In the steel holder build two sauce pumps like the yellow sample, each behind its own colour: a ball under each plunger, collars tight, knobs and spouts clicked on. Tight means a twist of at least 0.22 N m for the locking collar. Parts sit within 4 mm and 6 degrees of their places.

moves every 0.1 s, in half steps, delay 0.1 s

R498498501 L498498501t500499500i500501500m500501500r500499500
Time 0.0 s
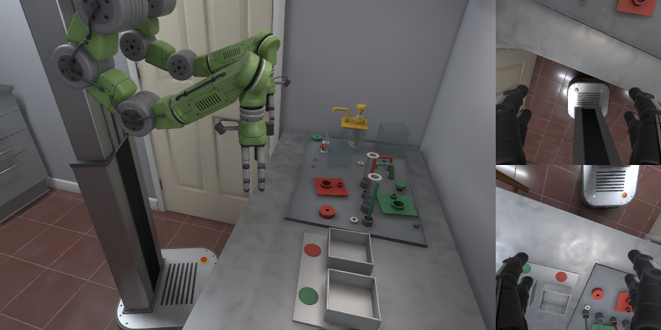C531 R502603415500600500495500600126t518426647i518574647m482574647r482426647e431568428 L515603512500600500505500400126t518574647i518426647m482426647r482574647e441559524

L498498501500494500500t500495500i500505500m500505500r500495500
L498496501500486500500i500505500m500505500r500495500
L498492501500472500500t500498500i500501500m500501500r500499500
L497486499500454500500t500486503i500521504m500521504r500479504
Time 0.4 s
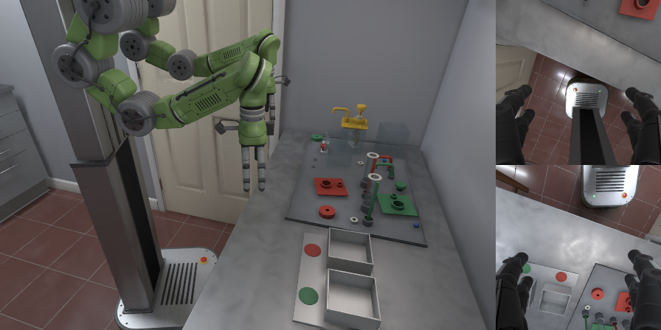C531 R502603415500600500495500600126t518426647i518574647m482574647r482426647e431568428 L515603512500600500510500400123t518570647i518431647m482431647r482569647e441559524

L497480499500436500500t500499500i500501500m500501500r500499500
L498476501500422500500t500491502i500516503m500516503r500484503
L498476501500420500500t500506498i500491497m500491497r500509497
L498480501500428500500
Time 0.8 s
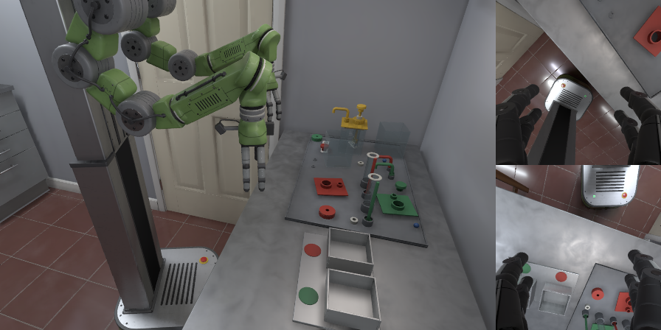C531 R502603415500600500495500600126t518426647i518574647m482574647r482426647e431568428 L515600512500600500550500413108t518563648i518440649m482440649r482560649e442559524

L498484501500446500500i500490497m500490497r500510497
L498490501500466500500
L497494499502482499500
hold
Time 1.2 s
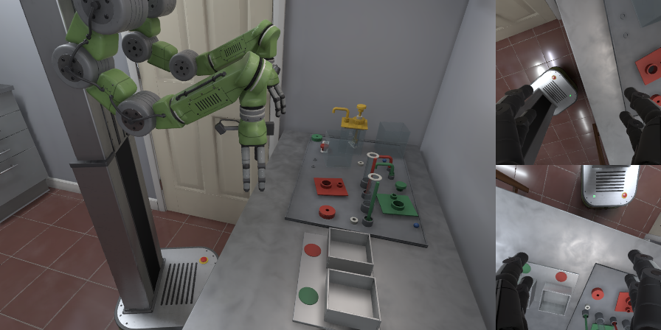C531 R502603415500600500495500600126t518426647i518574647m482574647r482426647e431568428 L515596512500600500581500442120t518568647i518432647m482432647r482568647e443559524

L498498501500498500500
hold
L498498501
B500500498
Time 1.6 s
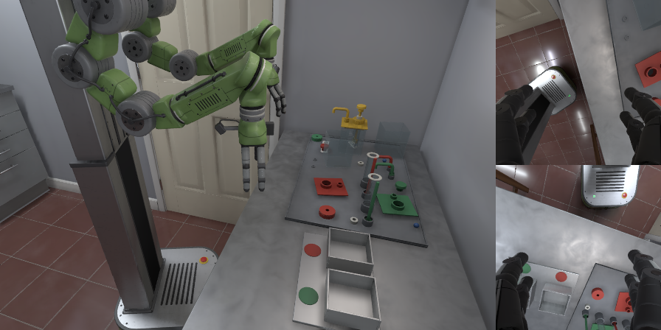C531 R502603415500600500495500600126t518426647i518574647m482574647r482426647e431568428 L515596512500600500582500443120t518568646i518432647m482432647r482568647e443559524

B501500491
B502500482
R497500499 B504500473
B505500465
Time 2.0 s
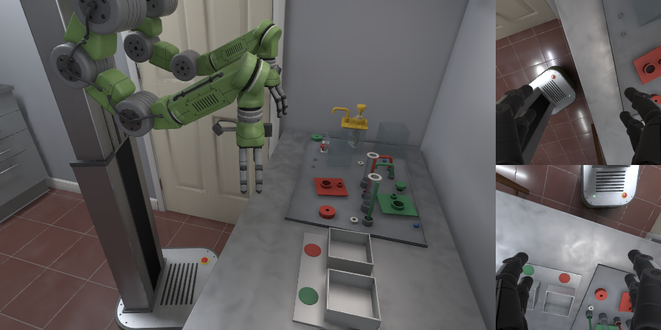C531 R501603412500600500498500600126t518426647i518574647m482574647r482426647e431568428 L516596509500600500580500440120t518568646i518432647m482432647r482568647e444559523

B506499456
B506499448
B507499440
B508500434
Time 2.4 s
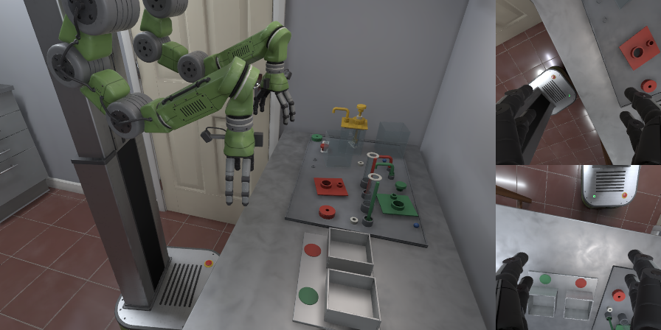C531 R495603402500600500509500600126t518426647i518574647m482574647r482426647e427568425 L521596496500600500573500432120t518568646i518432647m482432647r482568647e452559518

B509499429
B509499424
B510499420
B510499416
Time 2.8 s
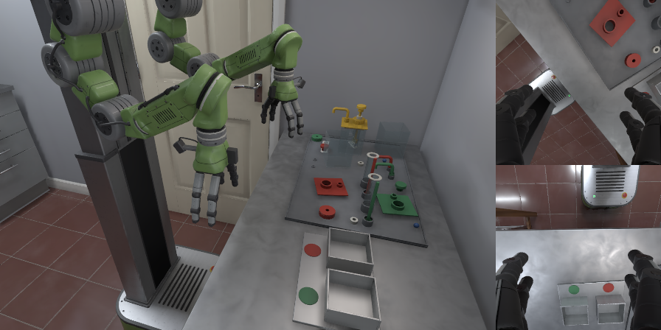C531 R482603385500600500529500596126t518426647i518574647m482574647r482426647e419568421 L526596472500600500558500419120t518568646i518432647m482432647r482568647e463559508

B511499415
B511499413
B511499414
B510499414
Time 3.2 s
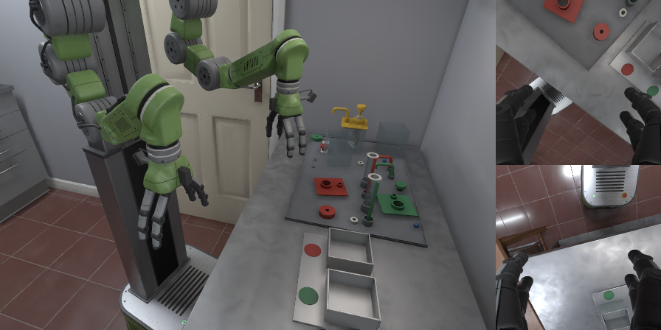C531 R459603367500600500554500584126t518426647i518574647m482574647r482426647e410568419 L525596439500600500534500406120t518568646i518432647m482432647r482568647e473559492

B510499416
B510499419
B509499424
B509499429
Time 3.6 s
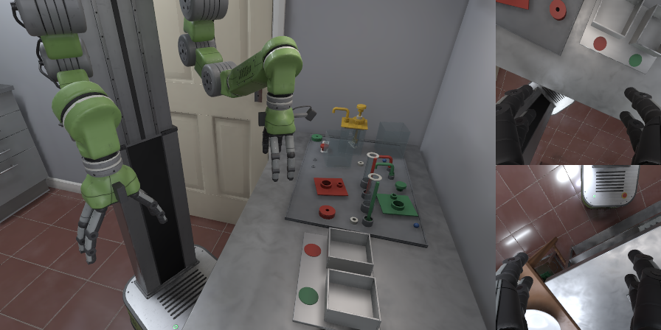C531 R435603358500600500572500569126t518426647i518574647m482574647r482426647e400568420 L517596411500600500510500401120t518568646i518432647m482432647r482568647e479559475

B508499434
B508499439
B506500447
B506500455
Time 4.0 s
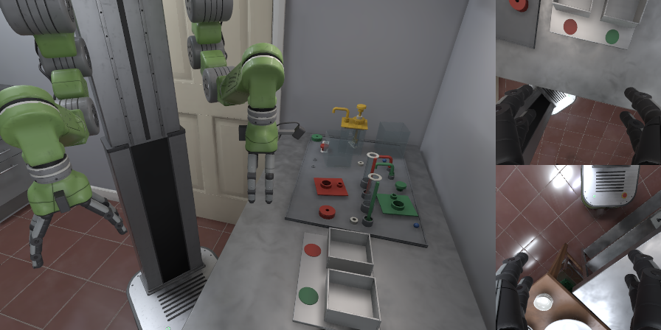C531 R418603354500600500583500556126t518426647i518574647m482574647r482426647e392568421 L508596393500600500494500400120t518568646i518432647m482432647r482568647e480559461

B504500463
B504499471
B502500481
B501500490
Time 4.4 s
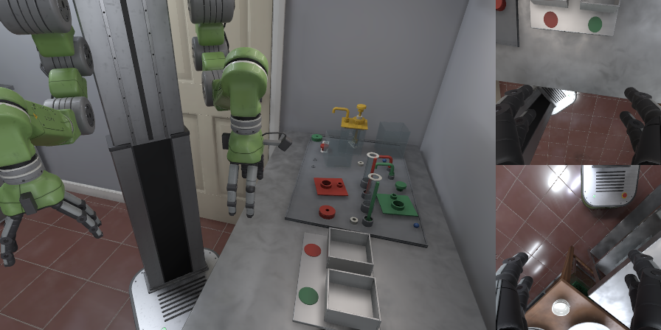C531 R405603353500600500589500546126t518426647i518574647m482574647r482426647e388568423 L499596382500600500482500402120t518568646i518432647m482432647r482568647e480559453

hold
hold
hold
R501504502 L501504502
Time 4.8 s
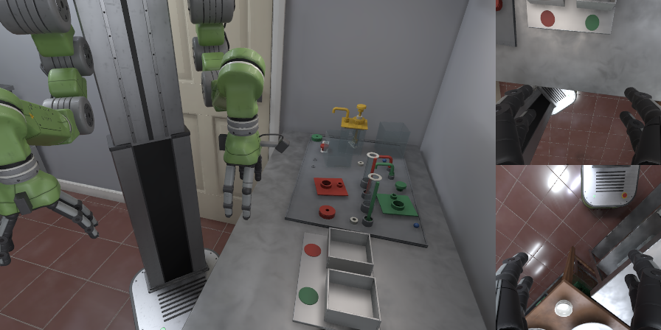C531 R404603353500600500589500545126t518426647i518574647m482574647r482426647e388568424 L498596381500600500481500402120t518568646i518432647m482432647r482568647e480559451

R500518500e500518500 L500518500e500518500
R498536501e500536500 L498536501e500534500
R499550503e500550500 L499550503e500548500
R499552503e500552500 L499552503e500552500
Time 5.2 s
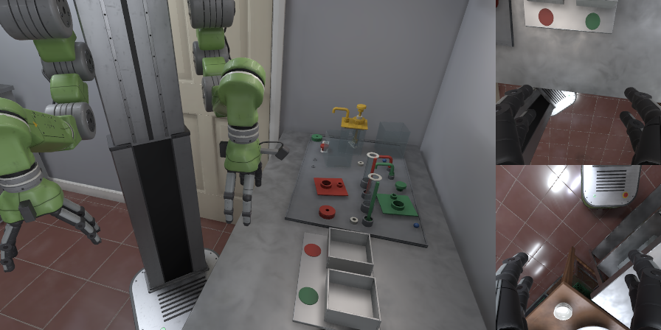C531 R404609353500600500589500545126t518426647i518574647m482574647r482426647e388572424 L498601381500600500481500402120t518568646i518432647m482432647r482568647e480562451

R499548503e500550500 L499548503e500550500
R499544503e500546500 L499544503e500546500
R499534503e500538500 L499534503e501538497
R501518502e501522497 L501518502e501524497
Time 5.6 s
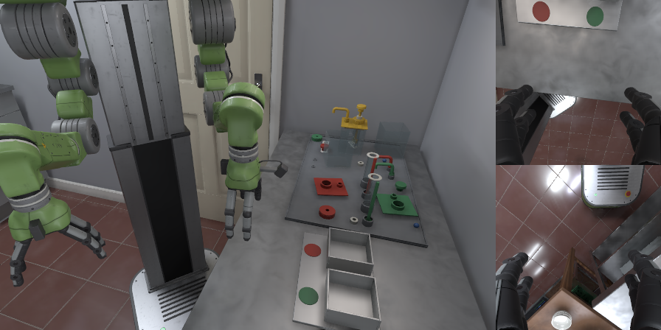C531 R404619353500600500589500545126t518426647i518574647m482574647r482426647e388582424 L498612381500600500481500402120t518568646i518432647m482432647r482568647e480573452

R501504502
hold
hold
hold
L509498511500496500500
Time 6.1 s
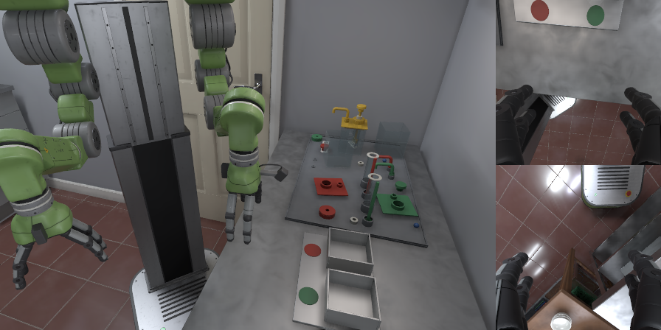C531 R404620353500600500589500545126t518426647i518574647m482574647r482426647e388585424 L498613381500600500481500402120t518568646i518432647m482432647r482568647e480576451

L525498522500492500500
L549496537500484500500
L574496552500478500500
L593494566500470500500
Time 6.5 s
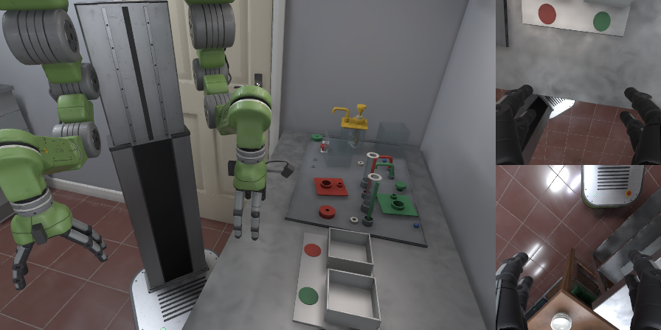C531 R404620353500600500589500545126t518426647i518574647m482574647r482426647e388585424 L503613384500600500487500401120t518568646i518432647m482432647r482568647e481576454

L606494575500466500500
L612494579502466499500
L610494580502466499500
L608494579501464497500
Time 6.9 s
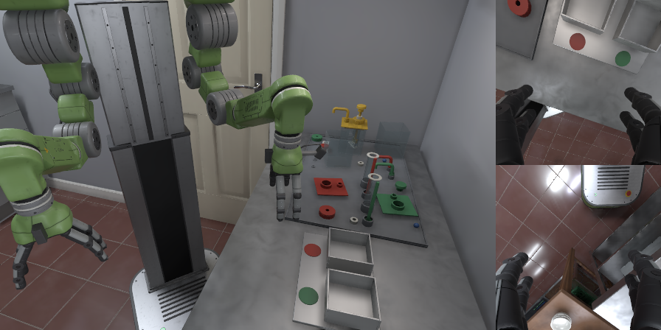C531 R404620353500600500589500545126t518426647i518574647m482574647r482426647e388585424 L522612396499600499506499400120t518568646i518432647m482432647r482568647e484575458

L608494581501464497500
L605494589501464497500
L602492595502464499500
L593492601502462499500
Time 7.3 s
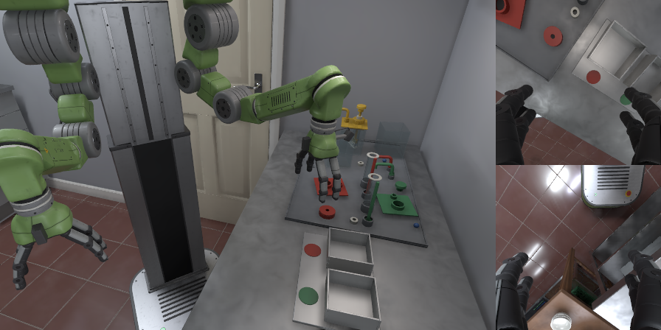C531 R404620353500600500589500545126t518426647i518574647m482574647r482426647e388585423 L547610415499600500534500406120t518568646i518432647m482432647r482568647e490573460

L589492605501462497500
L579494609501462497500
L574492616501462497500
L563492621502462499500
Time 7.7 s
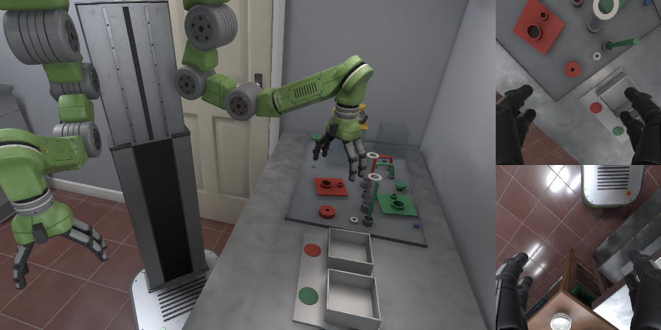C531 R405620353500600500589500545126t518426647i518574647m482574647r482426647e388585424 L566609435499600499558500418120t518568646i518432647m482432647r482568647e498572462

L556492624502462499500
L546492628502462499500
L539492631502464499500
L533492632502464499500
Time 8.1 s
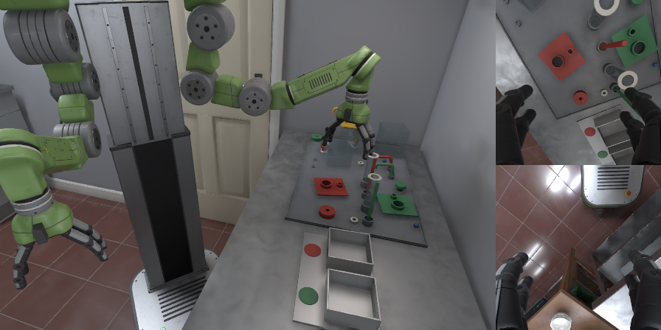C531 R405620353500600500589500545126t518426647i518574647m482574647r482426647e388585424 L577608457499600499575500434120t518568646i518432647m482432647r482568647e506570468

L527492633502464499500
L523492634501466497500
L521492635501466497500
L521492635502464499500
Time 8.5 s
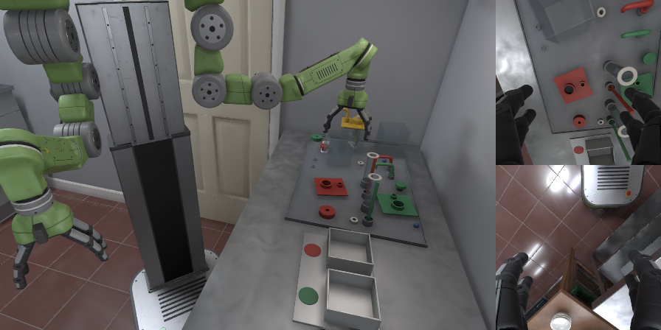C531 R405620353500600500589500545126t518426647i518574647m482574647r482426647e388585423 L585607487499600499591500458120t518568646i518432647m482432647r482568647e513568477

L521494631502464499500
L518510614502466499500
L515524592504468498500
L508532553504476498500
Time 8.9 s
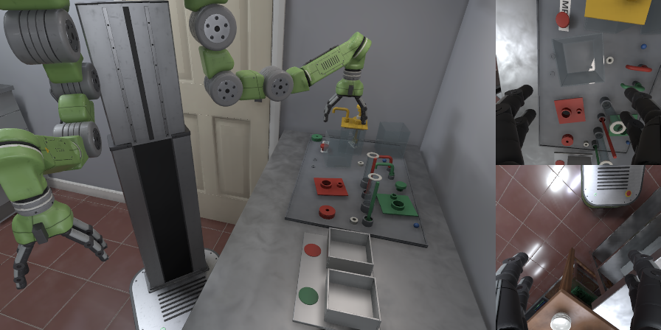C531 R405620354500600500589500545126t518426647i518574647m482574647r482426647e388585423 L590607514499600499598500482120t518568646i518432647m482432647r482568647e521566488

L503528521502486499500
L498518501
hold
hold
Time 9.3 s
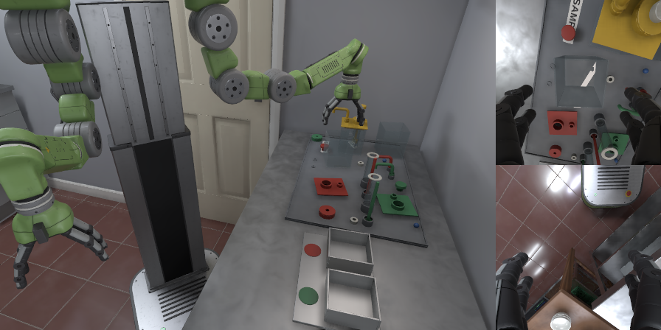C531 R405620354500600500589500545126t518426647i518574647m482574647r482426647e388585423 L592613521499600500600501494120t518568646i518432647m482432647r482568647e523569492

L498498501
hold
hold
hold
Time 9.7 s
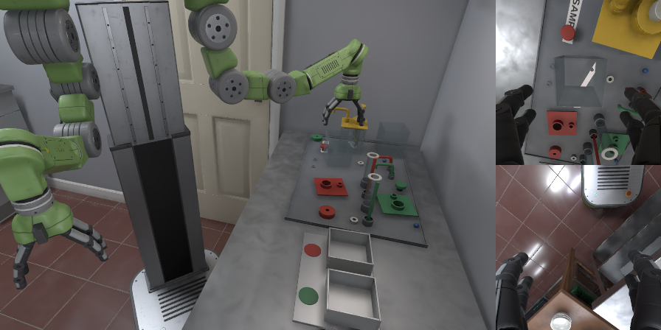C531 R405620354500600500589500545126t518426647i518574647m482574647r482426647e388585423 L592613521500600500600500494120t518568646i518432647m482432647r482568647e523569492

hold
L496496500
hold
hold
hold
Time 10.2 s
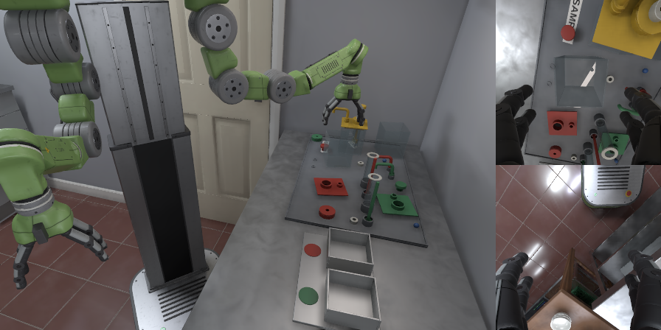C531 R405620354500600500589500545126t518426647i518574647m482574647r482426647e388585423 L592613521500600500600500494120t518568646i518432647m482432647r482568647e523569492

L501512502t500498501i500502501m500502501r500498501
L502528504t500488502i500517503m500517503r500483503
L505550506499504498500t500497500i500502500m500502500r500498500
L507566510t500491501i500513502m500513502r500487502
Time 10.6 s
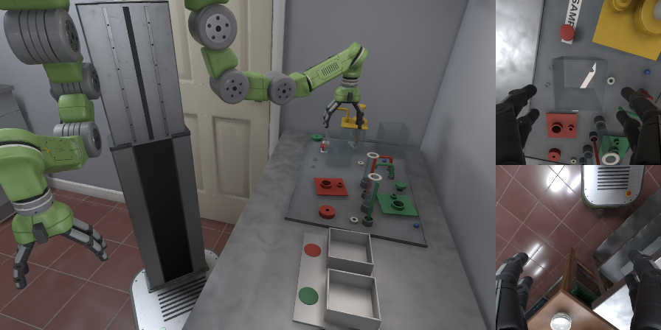C531 R405620354500600500589500545126t518426647i518574647m482574647r482426647e388585423 L592617521499600500600501494105t518561648i518441648m482441648r482559648e523571492

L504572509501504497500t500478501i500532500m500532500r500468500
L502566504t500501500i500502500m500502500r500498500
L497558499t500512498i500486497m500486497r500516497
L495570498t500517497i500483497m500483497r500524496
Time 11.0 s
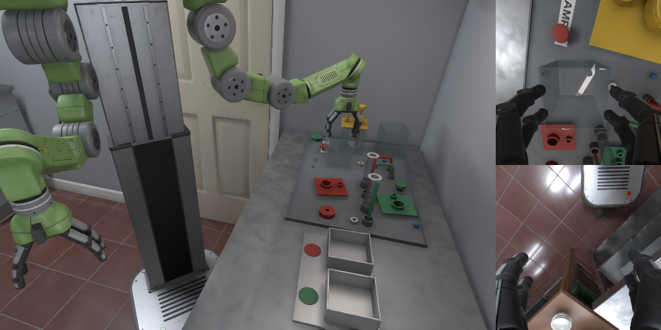C531 R404620353500600500589500545126t518426647i518574647m482574647r482426647e388585423 L594625523501600501600499492091t518554649i518447648m482448648r482546649e524575492

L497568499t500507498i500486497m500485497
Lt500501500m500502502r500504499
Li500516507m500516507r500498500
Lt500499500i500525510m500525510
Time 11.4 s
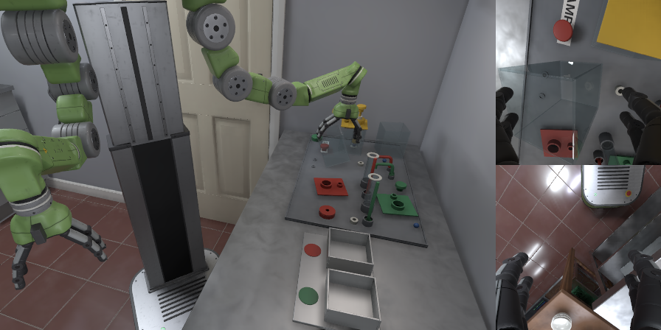C531 R404620354500600500589500545126t518426647i518574647m482574647r482426647e388585423 L593632523496600501600504492126t518565647i518411636m482411637r482567646e525576492

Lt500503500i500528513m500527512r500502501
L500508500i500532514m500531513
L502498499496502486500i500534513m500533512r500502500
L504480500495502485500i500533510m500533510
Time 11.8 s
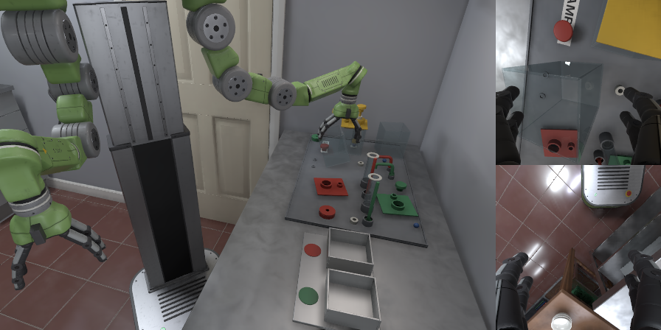C531 R404620353500600500589500545126t518426647i518574647m482574647r482426647e388585423 L593631522496600501600504492126t518568647i518422643m482420642r482568647e525576492

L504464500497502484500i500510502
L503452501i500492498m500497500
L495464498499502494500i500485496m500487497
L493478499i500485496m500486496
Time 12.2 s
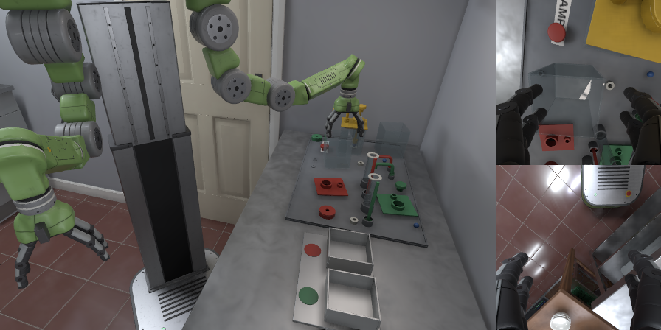C531 R405620354500600500589500545126t518426647i518574647m482574647r482426647e388585423 L594626522503600499600497491108t518568647i518444650m482446650r482568646e522576492

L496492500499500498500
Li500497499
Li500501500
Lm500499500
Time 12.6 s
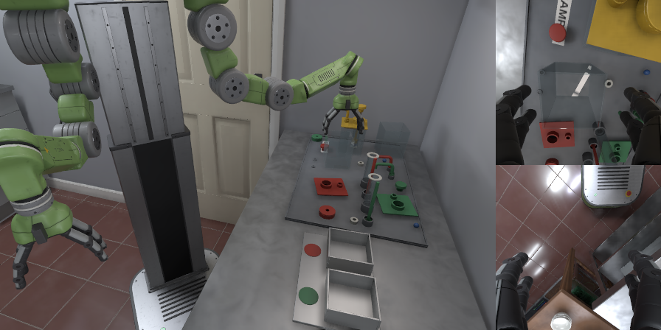C531 R404620354500600500589500545126t518426647i518574647m482574647r482426647e388585423 L594623522505600499599495490121t518568647i518430646m482433647r482568646e522576492

hold
L495490498
L495476498501502502500
L494476496502506505500
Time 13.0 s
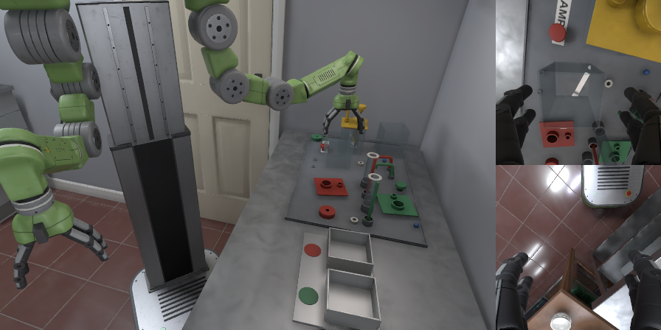C531 R405620354500600500589500545126t518426647i518574647m482574647r482426647e388585423 L594622522505600499599495490120t518568647i518432646m482432647r482568646e522576492

L491492489501508508500
L490504487501506506500
L492504493
hold
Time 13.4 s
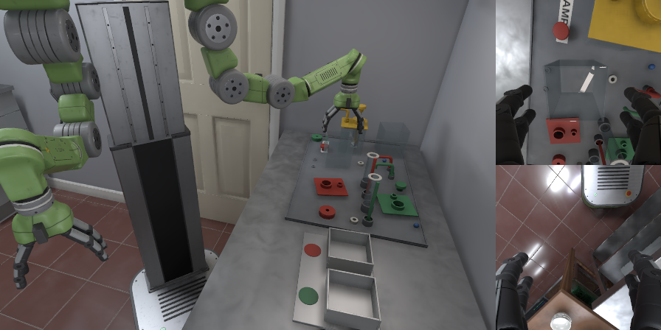C531 R405620354500600500589500545126t518426647i518574647m482574647r482426647e388585423 L592621520500600500599500486120t518568647i518432646m482432647r482568646e523574491

hold
L498512501t500498500i500504500m500503500r500497500
L497528499500502500500t500495501i500509502m500508502r500492502
L497546499t500480502i500531503m500531503r500469503
L497554499t500498500i500504501m500504501r500496501
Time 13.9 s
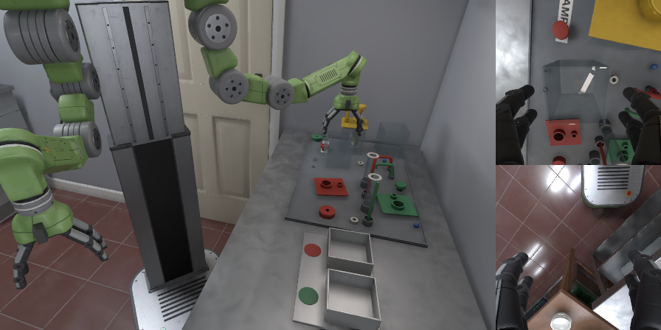C531 R405620354500600500589500545126t518426647i518574647m482574647r482426647e388585423 L592623520500600500599500485114t518566647i518436647m482435647r482565647e522575491

L498550501t500492501i500515501m500514501r500486501
L499546498t500510498i500492498m500491498r500510498
L500524500t500507498i500489498m500489497r500511497
Li500489498m500488497r500512497
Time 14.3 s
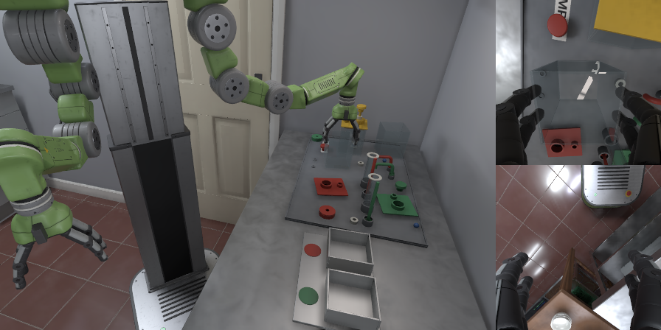C531 R404620354500600500589500545126t518426647i518574647m482574647r482426647e388585423 L592632520500600500599500485097t518557649i518443648m482444649r482556649e522579491

Li500496499m500496499r500504499
R496500500 Li500501500m500501500r500499500
hold
Li500502500
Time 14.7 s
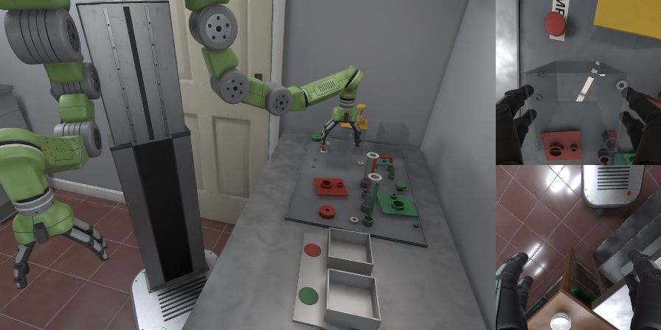C531 R405620354500600500589500545126t518426647i518574647m482574647r482426647e388585423 L592635520500600500599500485115t518565646i518433646m482433646r482567646e521580490

hold
hold
hold
Lt500495500i500506500m500506500r500493500
